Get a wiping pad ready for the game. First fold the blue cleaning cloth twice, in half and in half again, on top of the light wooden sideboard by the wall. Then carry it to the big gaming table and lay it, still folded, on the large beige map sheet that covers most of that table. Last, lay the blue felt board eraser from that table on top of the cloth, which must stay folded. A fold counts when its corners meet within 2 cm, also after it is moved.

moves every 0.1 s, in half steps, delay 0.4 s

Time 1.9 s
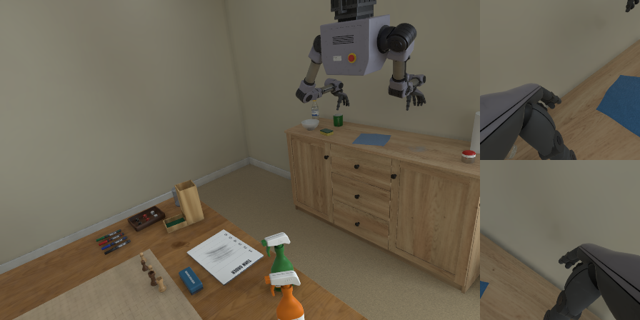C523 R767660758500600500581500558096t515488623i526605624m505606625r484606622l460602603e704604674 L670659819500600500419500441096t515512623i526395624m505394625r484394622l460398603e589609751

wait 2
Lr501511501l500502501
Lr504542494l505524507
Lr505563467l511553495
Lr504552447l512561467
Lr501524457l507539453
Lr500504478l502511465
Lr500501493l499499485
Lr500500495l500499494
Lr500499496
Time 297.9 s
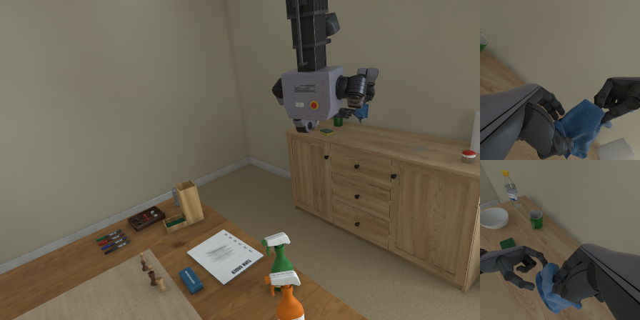C523 R695651790453586480547543577000t515542624i521553626m505548625r488543555l472540551e661624720 L684668798573512432435480427040t515481624i523425625m505426625r489460566l473462559e583661747

Lt500499500i500501500m500502500
Lt500495500i500505500m500505500
Lm500505500
Lt500495500i500505500m500505500
Lt500496500i500505500m500505500
Lt500496500i500505500m500505500
Lt500496500i500505500m500505500
Lt500495500i500505500m500505500
Lt500495500i500505500m500505500
Lt500495500i500505500m500505500
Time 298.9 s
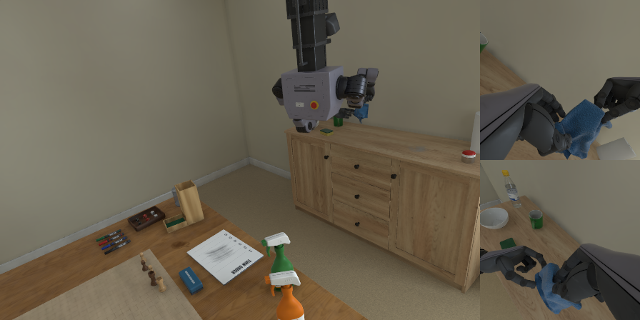C523 R695651790453586480547543577000t515542624i521553626m505548625r488543555l472540551e661624720 L684668798573512432435480427028t515475624i522432625m505432625r489460566l473462559e583661747

Lt500495500i500505500m500506500
Lt500495500i500505500m500506500
Lt500495500i499505500m500506500
Lt500495500i499506500m500506500
Lt500495500i499506500m500506500
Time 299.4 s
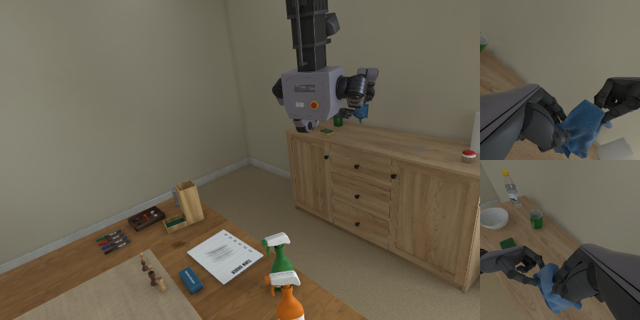C523 R695651790453586480547543577000t515542624i521553626m505548625r488543555l472540551e661624720 L684668798573512432435480427014t515468625i522439625m505440626r489460566l473462559e583661747

Lt500494499i499506499m500507499
Lt500493500i499506499
Lt500493498m500505498
Lt501479492i499511496m500510494r500500498l500500499
Lt503467485i499518492m500517490r500500497l500500497
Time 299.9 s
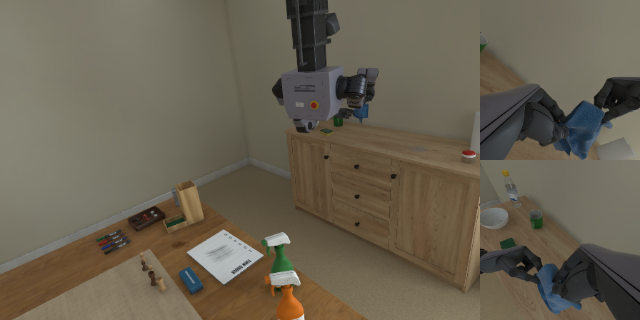C523 R695651790453586480547543577000t515542624i521553626m505548625r488543555l472540551e661624720 L684668798573512432435480427000t515463625i521447626m505448626r489460566l473462559e583661747

Lt504462481i498520490m500520488
Lt505463482i498520491r500500497
Lr500500497l500500498
Ll500500498
Lr500500497l500500498
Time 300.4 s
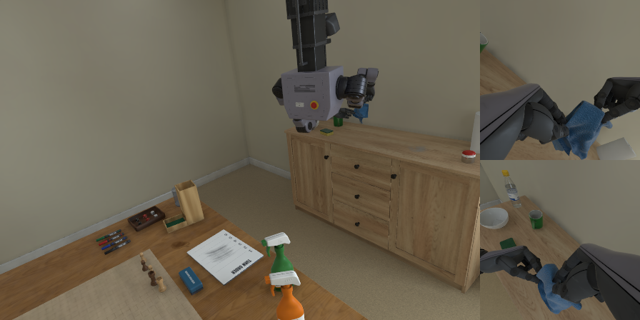C523 R695651790453586480547543577000t515542624i521553626m505548625r488543555l472540551e661624720 L684668798573512432435480427000t515462625i521449626m505450627r489460564l473462558e583661747

Ll500499498
Lr500499497l500499498
Ll500499498
Rt503522490i499489495m500493494r500499502l500500501 Ll500499498
Rt501499498i501506499m500511499r500498506l500499504 Lr500499499
Rt500480500i502517500m500524500r500498506l501497506 Ll500499499
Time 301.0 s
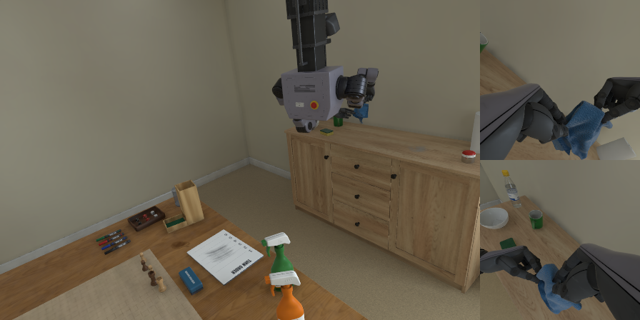C523 R695651790453586480547543577000t515542624i521553626m505548625r488543555l472540551e661624720 L684668798573512432435480427000t515462625i521449626m505451627r489460559l473462554e583661747

Rt499474501i502520499r500499506l501498506 Lr500499499
Rt499477501i502517500m500518501r500499506l500499505 Lr500499499
Rt499490500i501507499m500507500
Rt500498500i500501500
Rt500501500
hold
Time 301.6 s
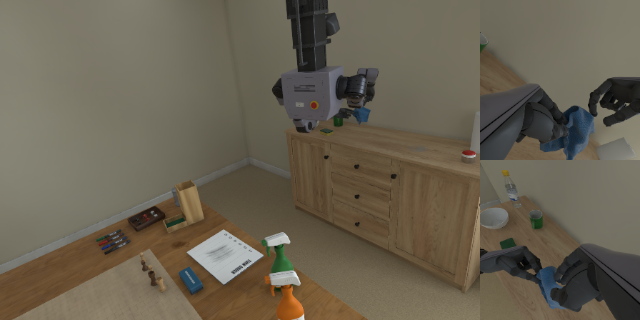C523 R695651790453586480547543577025t515528624i522567626m505568625r489541562l473537557e661624720 L684668798573512432435480427000t515462625i521449626m505451627r488458556l472460551e583661747

hold
hold
hold
hold
R515488489509508507500t500499500i500502500m500501500 L489486511511502511500
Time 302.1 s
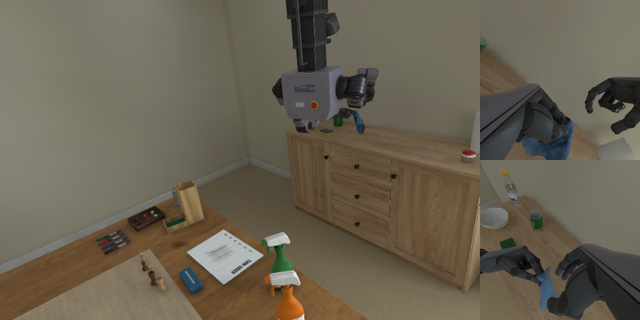C523 R695651790453586480547543577041t515519624i523574625m505575625r489540566l473538560e661624720 L684668798573512432435480427000t515462625i521449626m505451627r488457556l472460551e583661747

R532478477519516516500t500498500m500502500 L476472522520506520500
R537482469525518518500i500502500 L472462526524506522500
R529494468527516518500t500498500 L474460524526506524500
R521510468527514518500i500501500 L476464518526506524500
R519518467527514518500 L481464516526506524500
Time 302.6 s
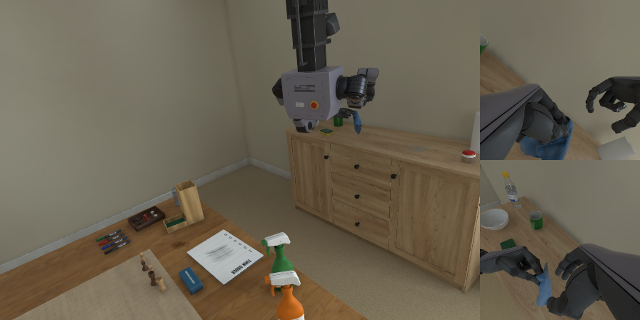C523 R696650790451586483548542577041t515519624i523574625m505575625r489540566l473538560e661625719 L683667799572516432435480427000t515462625i521449626m505451627r488457556l472460551e583661747

R519520467527514518500 L485466513524506524500
R517520467527514518500 L485466513524506524500
R517522467527514518500 L485466513524506524500
R517522469527514518500 L485464513524506524500
R515522469527514518500 L487466511524506522500
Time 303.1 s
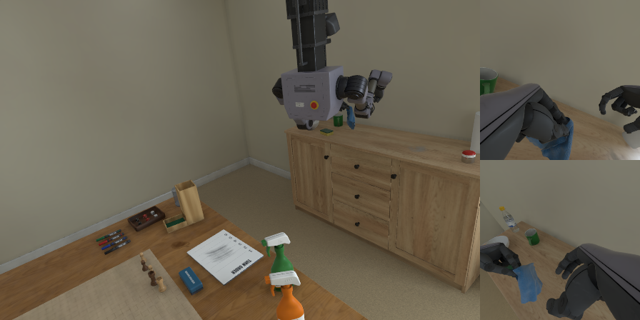C523 R703649782437577511553532579045t515517624i523577625m505576625r489540566l473538560e668640706 L675659805561546436435483426000t515462625i521449626m505451627r488457556l472460551e586657752

R515522469529514518500 L487466511526506524500
R515522469527512516500 L485468509524506524500
R514522471525512516500 L487468509522506522500
R509512483515508511500 L493482507515504513500
R502504494
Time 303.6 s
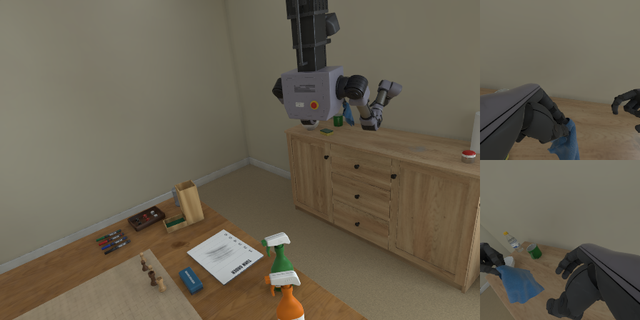C523 R707654775429560537559521578045t515517624i523577625m505577625r489540566l473538560e672654686 L671650809545571447435486426000t514462625i521450626m505451627r488457556l472460551e594651755

hold
hold
hold
hold
hold
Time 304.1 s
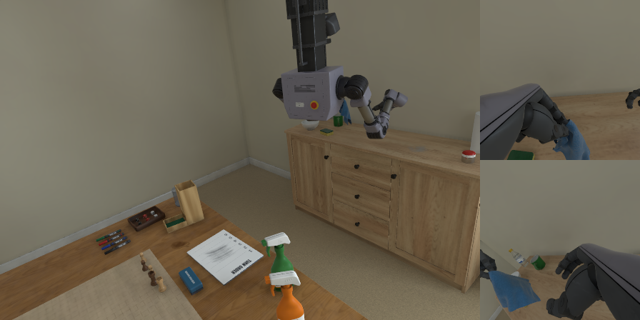C523 R709658770427545552563515576045t515517624i523577625m505577625r489540566l473538560e673660672 L668645811532585458434488426000t514462625i521450626m505451626r488457556l472460551e601646755

hold
hold
hold
hold
hold
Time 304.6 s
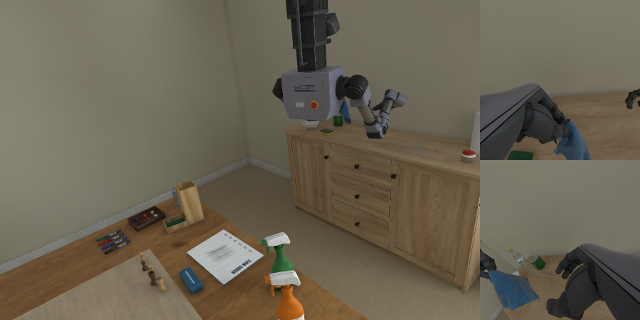C523 R709658770427545552563515576045t515517624i523577625m505577625r489540566l473538560e673660672 L668645811532585458434488426000t514462625i521450626m505451626r488457556l472460551e601646755

hold
hold
hold
hold
hold
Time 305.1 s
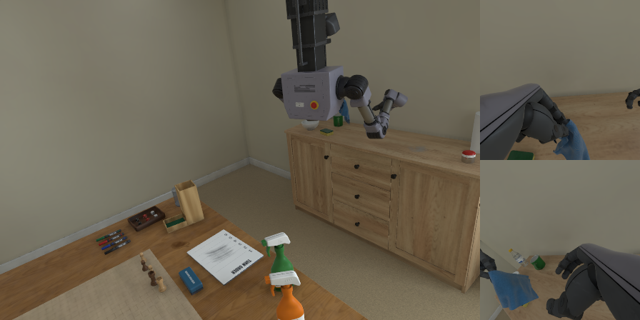C523 R709658770427545552563515576045t515517624i523577625m505577625r489540566l473538560e673660672 L668645811532585458434488426000t514462625i521450626m505451626r488457556l472460551e601646755

hold
hold
hold
hold
hold
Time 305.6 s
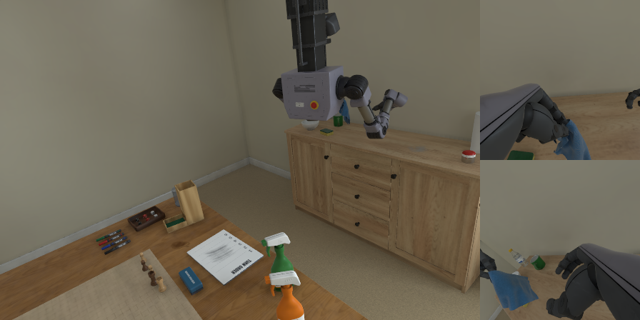C523 R709658770427545552563515576045t515517624i523577625m505577625r489540566l473538560e673660672 L668645811532585458434488426000t514462625i521450626m505451626r488457556l472460551e601646755

hold
hold
hold
hold
hold
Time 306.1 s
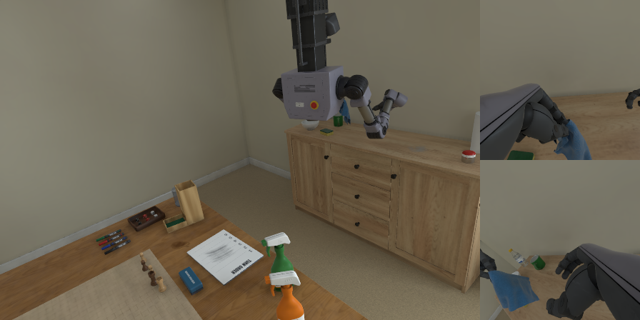C523 R709658770427545552563515576045t515517624i523577625m505577625r489540566l473538560e673660672 L668645811532585458434488426000t514462625i521450626m505451626r488457556l472460551e601646755

hold
hold
hold
hold
hold
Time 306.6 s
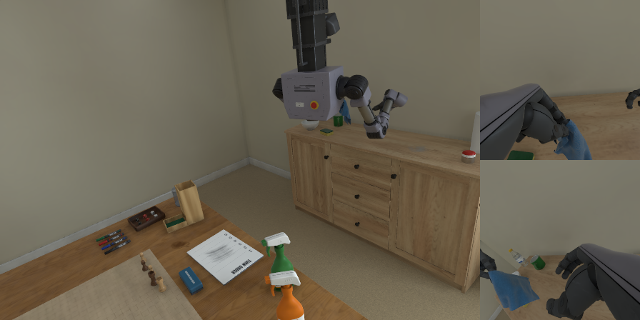C523 R709658770427545552563515576045t515517624i523577625m505577625r489540566l473538560e673660672 L668645811532585458434488426000t514462625i521450626m505451626r488457556l472460551e601646755

hold
hold
hold
hold
hold
